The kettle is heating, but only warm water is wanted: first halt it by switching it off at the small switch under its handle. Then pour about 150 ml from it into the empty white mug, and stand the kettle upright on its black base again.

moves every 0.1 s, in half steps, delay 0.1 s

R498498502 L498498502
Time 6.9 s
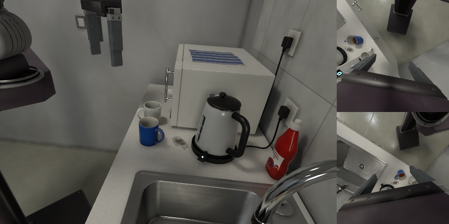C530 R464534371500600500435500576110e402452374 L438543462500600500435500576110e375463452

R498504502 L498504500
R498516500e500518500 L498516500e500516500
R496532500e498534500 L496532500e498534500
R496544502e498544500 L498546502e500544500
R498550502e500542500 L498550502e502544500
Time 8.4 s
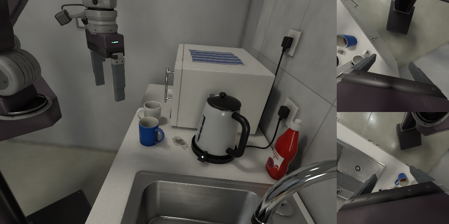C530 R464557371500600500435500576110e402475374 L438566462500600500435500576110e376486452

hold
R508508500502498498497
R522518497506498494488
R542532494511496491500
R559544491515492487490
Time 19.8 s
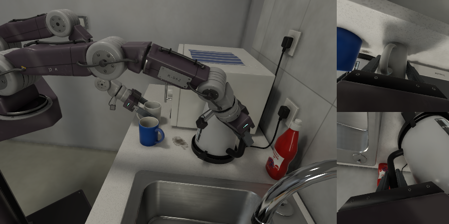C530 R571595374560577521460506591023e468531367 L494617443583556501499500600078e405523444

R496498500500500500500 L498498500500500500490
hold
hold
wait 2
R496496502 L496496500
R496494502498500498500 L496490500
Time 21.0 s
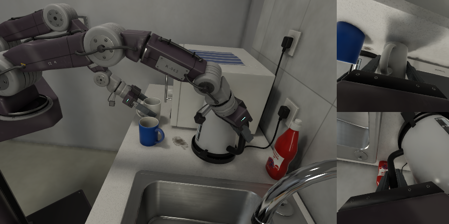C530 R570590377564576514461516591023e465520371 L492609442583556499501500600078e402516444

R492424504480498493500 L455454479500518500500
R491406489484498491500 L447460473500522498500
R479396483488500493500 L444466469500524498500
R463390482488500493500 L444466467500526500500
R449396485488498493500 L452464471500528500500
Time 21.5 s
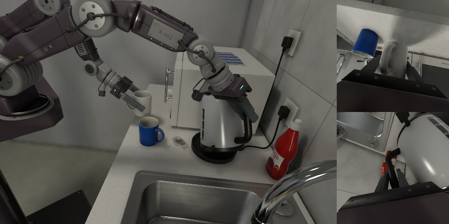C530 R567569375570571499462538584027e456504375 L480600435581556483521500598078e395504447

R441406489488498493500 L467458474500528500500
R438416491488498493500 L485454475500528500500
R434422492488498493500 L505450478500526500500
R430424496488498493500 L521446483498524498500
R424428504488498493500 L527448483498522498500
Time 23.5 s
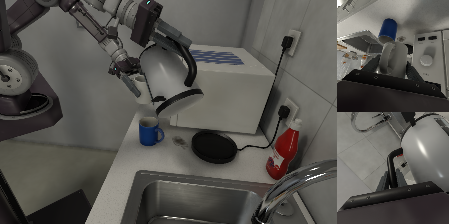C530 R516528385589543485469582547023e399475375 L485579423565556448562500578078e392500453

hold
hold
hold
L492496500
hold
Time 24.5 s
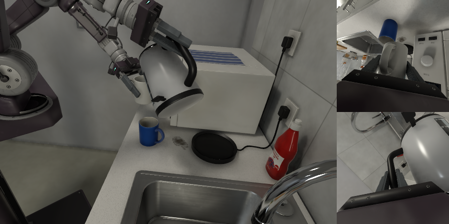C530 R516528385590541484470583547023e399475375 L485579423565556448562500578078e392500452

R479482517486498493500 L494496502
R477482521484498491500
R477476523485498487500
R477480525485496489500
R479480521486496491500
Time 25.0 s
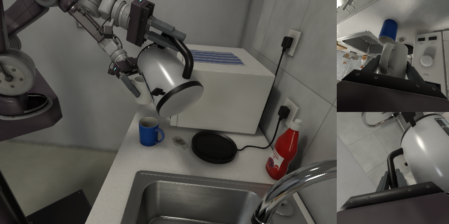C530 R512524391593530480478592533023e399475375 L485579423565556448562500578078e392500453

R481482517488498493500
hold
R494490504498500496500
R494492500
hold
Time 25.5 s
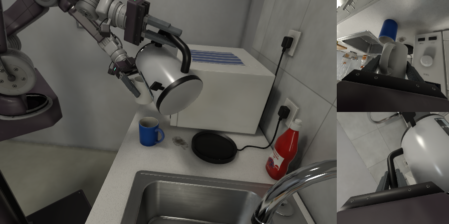C530 R510523393594526480480594528023e399475375 L485579423565556448562500578078e392500453

R492490500498500498500
hold
R492492502
hold
hold
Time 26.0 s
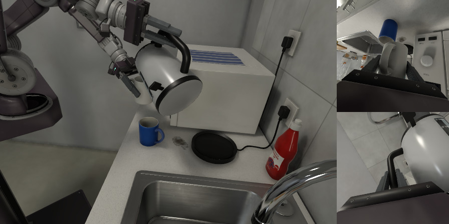C530 R510523393594526480481594528023e399475375 L485579423565556448562500578078e392500453

hold
R492490502496500498500
R490488505494500496500
R487486509494500494500
R485484509494500494500
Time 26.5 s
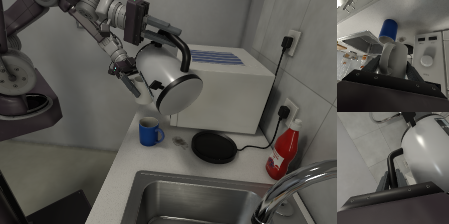C530 R510522394595524479482595526023e400475376 L485579423565556448562500578078e392500453

R485484511492500494500
R485482511490500491500
R487482511490498491500
R487484509492500494500
R488484507494500494500
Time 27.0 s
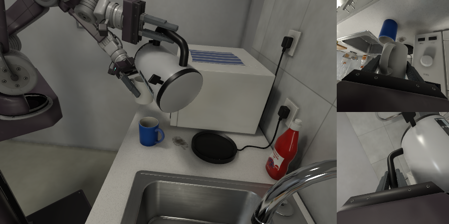C530 R507520397596518477487597520023e400475376 L485579423565556448562500578078e392500453

R490486507494500494500
hold
R492490502496500498500
hold
hold
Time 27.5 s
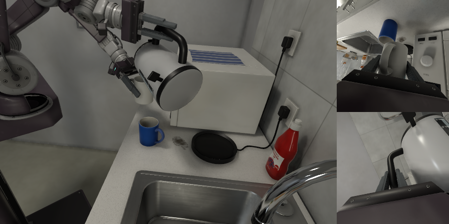C530 R507519397596516477488598518023e401475377 L485580423565556448562500578078e392500453

hold
hold
hold
R492490502
hold
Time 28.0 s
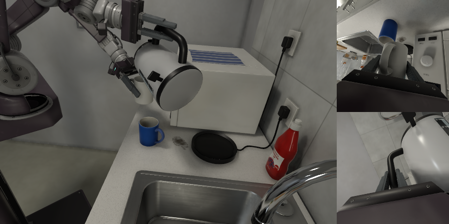C530 R507519397596516477488598518023e401475377 L485580423565556448562500578078e392500453

hold
hold
hold
R492488502
R490486503496500496500
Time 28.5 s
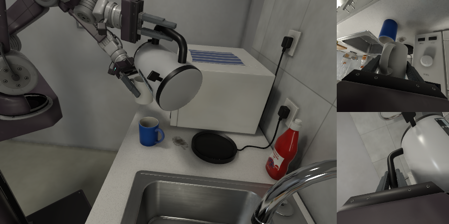C530 R507519398596516477488598518023e400475377 L485580423565556448562500578078e392500453

R490486505494500494500
R490486507492500494500
R490486507492500496500
R490486505
hold
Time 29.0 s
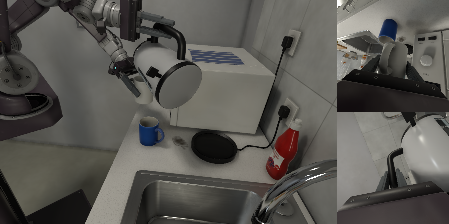C530 R506518399596513477490599514023e401475377 L485580423565556448562500578078e392500453

hold
hold
R494492502496500496500
hold
hold
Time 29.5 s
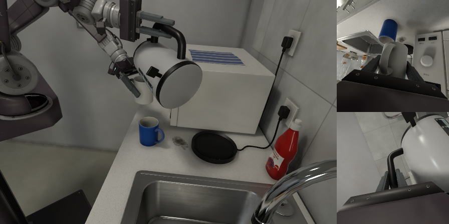C530 R505518399597512477491599514023e401475378 L485580423565556448562500578078e392500453

hold
hold
R492488502
R490488503494500496500
R490486507492500494500
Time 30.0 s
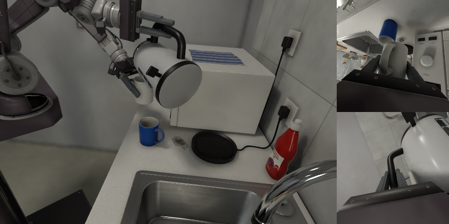C530 R505517400596512476491599513023e401475378 L485580423565556448562500578078e392500453

R488486507492500494500
R490486507494500496500
R490486505494498494500
hold
hold
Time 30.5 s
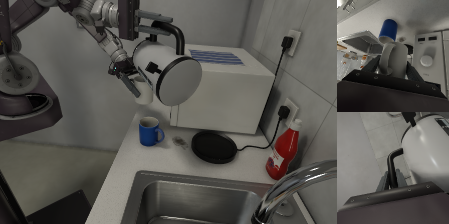C530 R504516401597508477494599510023e401475378 L485580423565556448562500578078e392500453

hold
R494490502
hold
hold
hold
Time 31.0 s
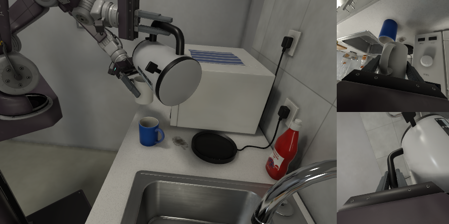C530 R504516401597509477494599510023e401475378 L485580423565556448562500578078e392500453

hold
hold
hold
hold
hold
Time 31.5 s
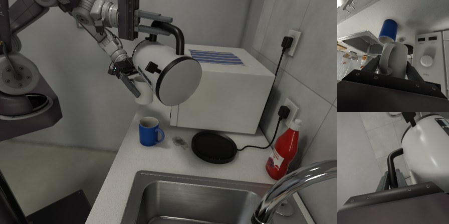C530 R504516401597509477493599510023e401475378 L485580423565556448562500578078e392500453

R494492500
R498498492502500500500
R505504484508500504500
R509510476512502509500
R512512473514502509500
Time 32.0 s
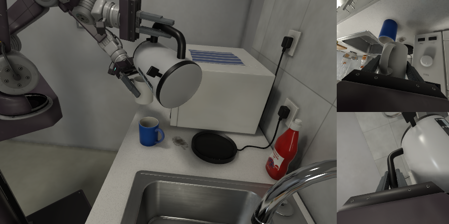C530 R506519398596515477488598517023e400475377 L485580423565556448562500578078e392500453

R516514471515500511500
R516516469517500513500
R512512471517502513500
R509506476515502511500
R507502482514500509500
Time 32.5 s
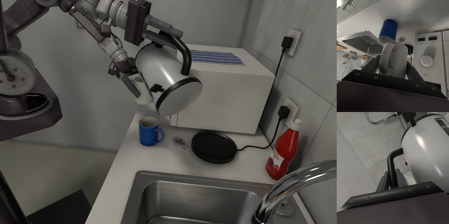C530 R512524391593532481476591534023e398475375 L485580423565556448562500578078e392500453

R503498486510500505500
R498494492506500502500
hold
hold
hold
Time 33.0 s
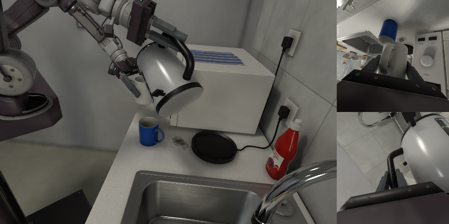C530 R513525389592535483473588538023e398475374 L485580423565556448562500578078e392500453

hold
hold
hold
hold
hold
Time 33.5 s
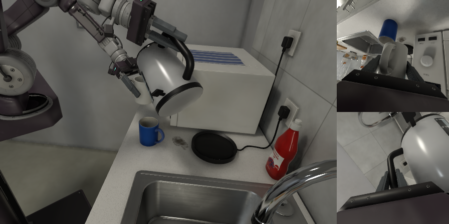C530 R513525389592535483473588538023e398475374 L485580423565556448562500578078e392500453

hold
hold
hold
hold
hold
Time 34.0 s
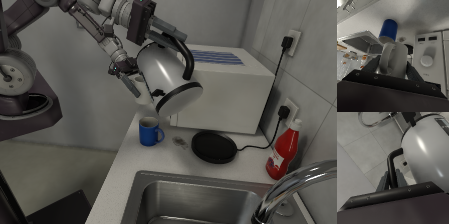C530 R513525389592535483473588538023e398475374 L485580423565556448562500578078e392500453

hold
hold
hold
hold
hold
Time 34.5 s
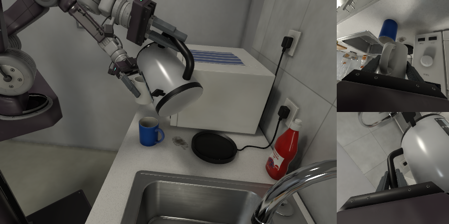C530 R513525389592535483473588538023e398475374 L485580423565556448562500578078e392500453

hold
hold
hold
hold
hold
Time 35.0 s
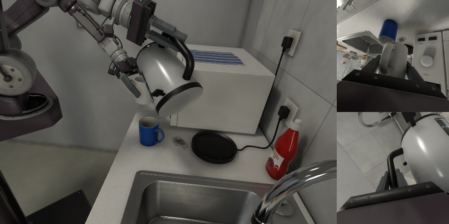C530 R513525389592535483473588538023e398475374 L485580423565556448562500578078e392500453

hold
hold
hold
hold
hold
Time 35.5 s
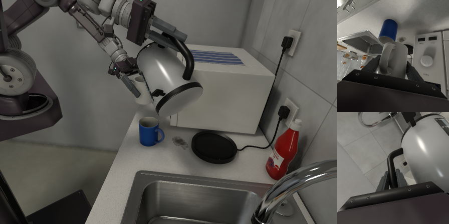C530 R513525389592535483473588538023e398475374 L485580423565556448562500578078e392500453

hold
hold
hold
hold
hold
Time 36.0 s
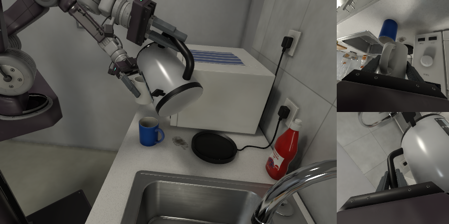C530 R513525389592535483473588538023e398475374 L485580423565556448562500578078e392500453

hold
hold
hold
hold
R496490498502500502500 L494496502500498500500
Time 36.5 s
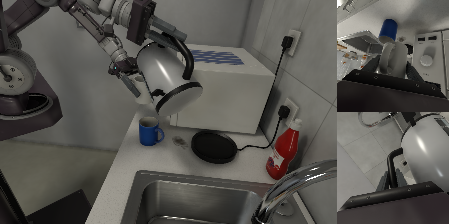C530 R513525389592535483473588538023e398475374 L485580423565556448562500578078e392500453

R500490492506502504500 L494498506500496500500
R509488482512504507500 L491500510500492498500
R521490477516504507500 L489504513500488498500
R536502472518506509500 L483510517500484500500
R548514471519510511500 L479518517500482500500
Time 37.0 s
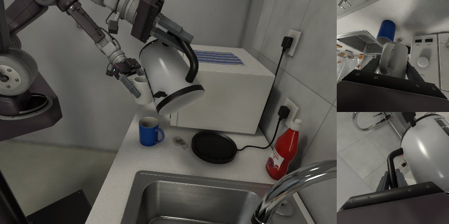C530 R519526384588545485467581549023e401475375 L484581426569556454555500584078e391499452

R554526471519512513500 L473524517500482500500
R556530473519510511500 L469528514500482500500
R553532475519508511500 L467532514500482500500
R551534477519506511500 L469536514500484500500
R551536481519506511500 L475538515500482500500
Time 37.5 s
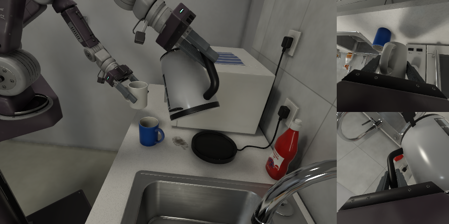C530 R536536376581558487463567565023e419478377 L477591430576556467540500592078e391498450

R555538485520504509500 L485536515500480500500
R557544489520504509500 L499532520500480500500
R558548493520504509500 L511528523500478500500
R556552501520504509500 L523522523498478500500
R554554507520502507500 L529518524498478500500
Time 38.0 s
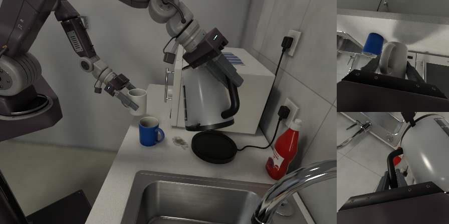C530 R554550372575566493461553575023e440488375 L479600435581556482522500598078e396504447

R549556513522504507500 L535516524500480500500
R545558517524504509500 L537514522500480500500
R537562520524502509500 L535516522500480500500
R531566520524502509500 L531520520500484498500
R519562519522502509500 L523522515500488498500
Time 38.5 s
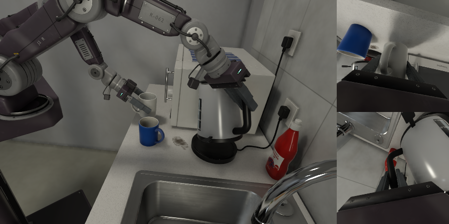C530 R567569375570572502459537583023e457505374 L490607441583556496504500600078e401513444

R507554518520502507500 L515522511500492500500
R495536516516502505500 L506514506500494500500
R489518511514502505500 L498506502
R488502505 L494500500
hold
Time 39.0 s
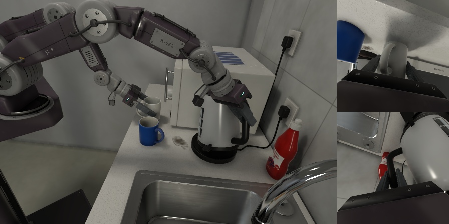C530 R570579378567574507459529587023e461512373 L493612443583556500500500600078e403518444

R490492501
hold
hold
hold
hold
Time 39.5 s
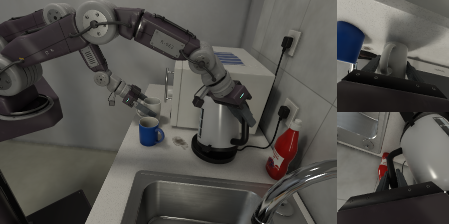C530 R570580378567574507459529587023e461512373 L493612443583556500500500600078e403518444

L494492502
hold
hold
L494494500
hold
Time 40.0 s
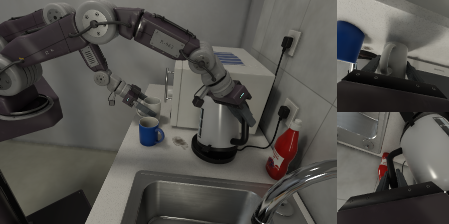C530 R570580378567574507459529587024e461512373 L493611443583556500500500600078e403518444

R490492501
R490494503 L494496500
R488500505510502503500 L494500500
R486506507512504503500 L494502500
R488510507512506503500 L496504502
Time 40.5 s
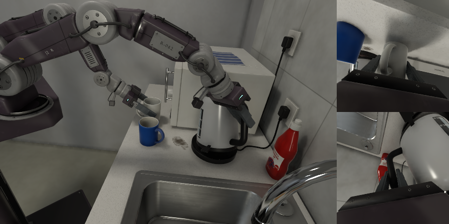C530 R569582378567573508460527588024e461512374 L493612443583556500500500600078e403518444

R488514507512504503500 L496504502
R488514505512502505500 L494504502
R490514499512502505500 L494504500
R496514494512500505500 L496504500
R498514492512500505500 L496506500
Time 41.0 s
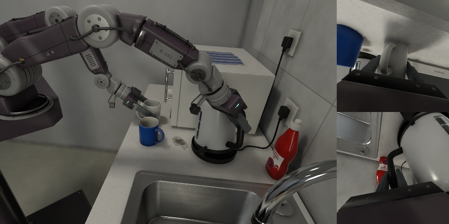C530 R569588378566574512462520590023e463516372 L493615443583556500500500600078e404521444

R499514490512500505500 L496506500
R499512488512500505500 L496504502
R499512490510500505500 L494502502
R497512490510502505500
R494510492508502502500 L494498500
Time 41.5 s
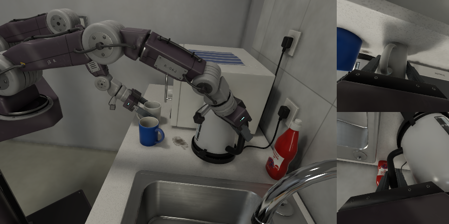C530 R570593376562576520461509592023e466524368 L493617443583556500500500600078e405522444

R494504496
R494500498502500500500
hold
hold
R494490500
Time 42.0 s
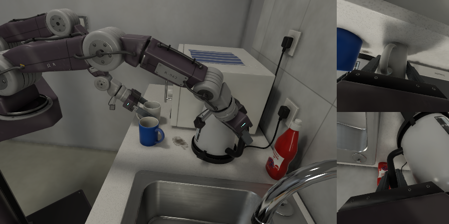C530 R570594375562576522461506592023e466526367 L493617443583556500500500600078e405523444

hold
R494490500500500498500
hold
R496498500500500500530 L496500502500498500532
hold
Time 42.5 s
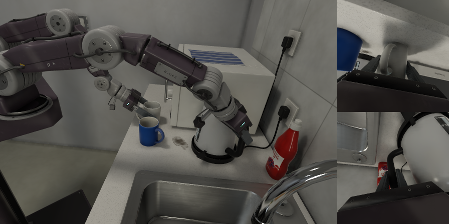C530 R570594375562576521461506592023e466526367 L493617443583556501499500600078e405523444

hold
L498498500
hold
R494498500 L494496500
R492496500500500502500 L490492499
